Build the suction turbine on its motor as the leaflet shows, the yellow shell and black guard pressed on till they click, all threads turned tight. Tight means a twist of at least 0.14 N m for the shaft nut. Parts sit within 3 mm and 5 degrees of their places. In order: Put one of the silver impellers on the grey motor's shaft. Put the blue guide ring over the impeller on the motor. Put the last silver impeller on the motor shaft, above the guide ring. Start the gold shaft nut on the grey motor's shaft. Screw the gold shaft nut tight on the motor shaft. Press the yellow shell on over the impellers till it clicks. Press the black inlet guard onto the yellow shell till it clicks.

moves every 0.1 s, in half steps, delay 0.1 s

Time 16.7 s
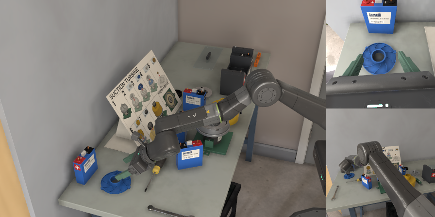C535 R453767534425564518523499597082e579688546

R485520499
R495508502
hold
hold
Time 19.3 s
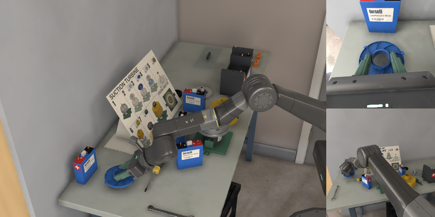C535 R453768535424563518523500597045e579688546

R575426533501520498500
R579432540500526500500
R581438547500528500500
R584442551500528500500
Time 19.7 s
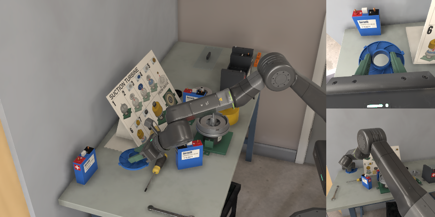C535 R466754540427563526534500594045e590668546

R587448554500530500500
R588452556500530500500
R589458559501530498500
R590462562501530498500
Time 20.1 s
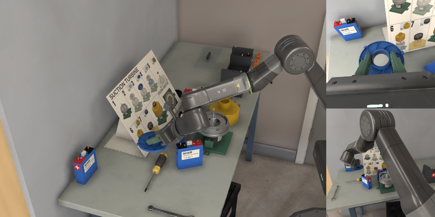C535 R486741552434562543555500584045e603654547

R590466562500530500500
R589468563500530500500
R591472566501530498500
R592474567501530498500
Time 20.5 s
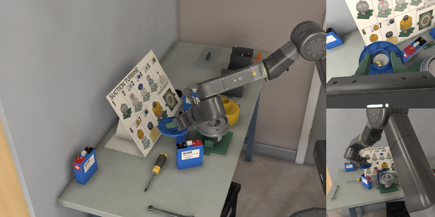C535 R505734565445563555571500570045e615644549

R592478567500530500500
R592482567500530500500
R592488569500526500500
R589494565500522500500
